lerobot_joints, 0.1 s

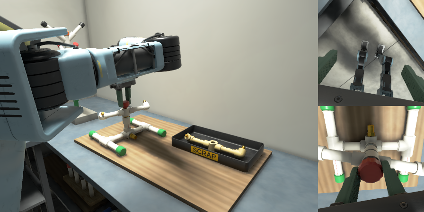R joints 119 40 -96 89 -86 87 -18, 554 -231 978, 1 1 -100, -91 40 0, 37. L joints 119 32 -79 126 103 -99 95, 352 99 1054, 0 0 -100, 0 -100 0, 110. Torso joints 437. Base. Camera -303 -540 1235, 94 17 -30, 17 -98 -4
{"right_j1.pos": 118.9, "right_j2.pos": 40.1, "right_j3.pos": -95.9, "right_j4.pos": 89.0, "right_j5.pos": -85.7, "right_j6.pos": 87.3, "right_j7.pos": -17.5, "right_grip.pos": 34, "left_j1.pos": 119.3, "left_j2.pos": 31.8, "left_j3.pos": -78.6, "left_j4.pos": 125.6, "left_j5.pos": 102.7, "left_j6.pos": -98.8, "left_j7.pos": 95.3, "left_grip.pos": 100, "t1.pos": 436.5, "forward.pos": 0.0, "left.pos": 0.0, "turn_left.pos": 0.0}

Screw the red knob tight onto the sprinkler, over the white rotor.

{"right_j1.pos": 118.8, "right_j2.pos": 40.0, "right_j3.pos": -95.7, "right_j4.pos": 88.9, "right_j5.pos": -85.7, "right_j6.pos": 87.6, "right_j7.pos": 12.0, "right_grip.pos": 25, "left_j1.pos": 119.3, "left_j2.pos": 31.8, "left_j3.pos": -78.6, "left_j4.pos": 125.6, "left_j5.pos": 102.7, "left_j6.pos": -98.8, "left_j7.pos": 95.3, "left_grip.pos": 100, "t1.pos": 436.3, "forward.pos": 0.0, "left.pos": 0.0, "turn_left.pos": 0.0}
